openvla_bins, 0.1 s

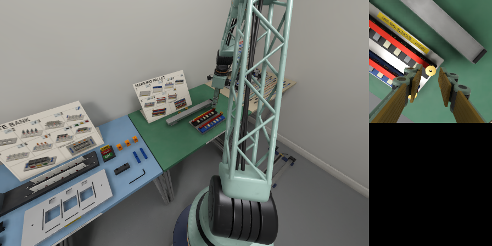R 239 -156 1012, 0 70 72, 37 -67 65, 37. Camera 717, 0 -70 -71

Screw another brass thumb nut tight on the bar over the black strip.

120 126 129 128 110 110 62
